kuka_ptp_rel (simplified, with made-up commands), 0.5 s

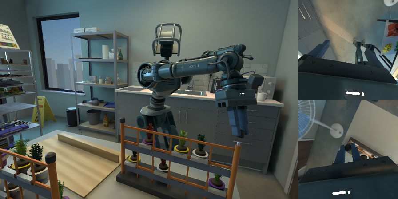R joints 97 35 -88 34 79 -80 25, 672 -453 306, 30 -16 -94, -45 -89 1, 20. L joints -21 124 33 89 122 -97 18, 419 405 433, 0 0 -100, 0 -100 0, 110. Torso joints 431. Base. Camera 759 -928 482, -68 70 -22, 71 70 3

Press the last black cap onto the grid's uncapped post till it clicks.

R: PTP_REL {A1 -3.13, A2 0.86, A3 0.96, A4 0.45, A5 -0.01, A6 2.71, A7 0.05}
R: GRIP(0.0)
L: PTP_REL {A1 -0.05, A2 0.06, A3 0.02, A4 -0.02, A5 0.03, A6 0.02, A7 0.02}
